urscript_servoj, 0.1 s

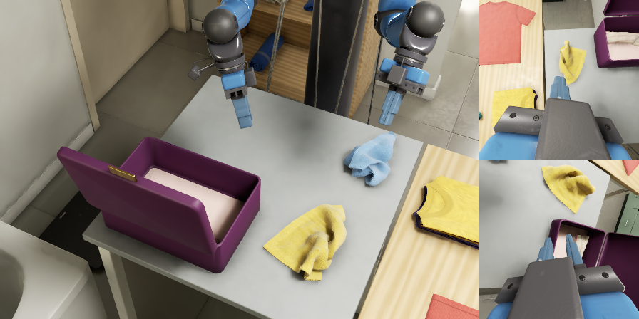R joints -21 21 96 17 -97 -95, 559 43 247, 20 40 -90, 81 44 38, 27. L joints 27 -4 136 17 -95 -30, 465 339 308, 64 -1 -77, -14 -98 -11, 0. Torso joints 774. Base. Camera 1448 541 1225, -58 -34 -74, -50 87 0
servoj([-0.3738, 0.3739, 1.6745, 0.3030, -1.6880, -1.6568]) # right
rq_move(181) # right
servoj([0.4753, -0.0706, 2.3782, 0.3051, -1.6650, -0.5233]) # left
rq_move(255) # left
set_torso([0.774])
set_base([0.000, 0.000, 0.0000])

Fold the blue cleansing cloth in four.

servoj([-0.4031, 0.2887, 1.7023, 0.3719, -1.6101, -1.7249]) # right
set_base([0.000, 0.000, -0.0001])
